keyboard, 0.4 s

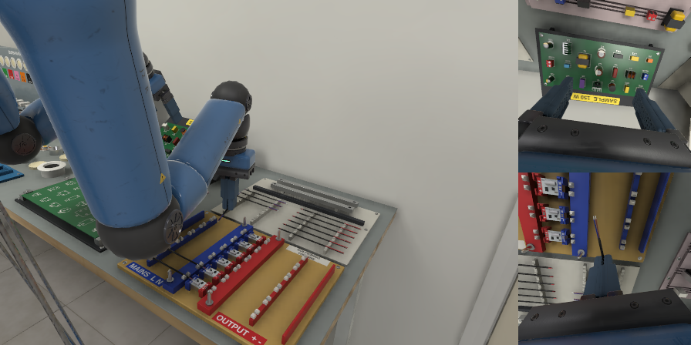R -46 356 650, 0 100 1, -96 0 27, 2. L -255 237 929, 27 87 42, -82 -3 57, 94. Base. Camera 1223, 2 40 92, 100 -5 0

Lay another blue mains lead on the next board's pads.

R> a23 s39 i1 e46 j1 x2
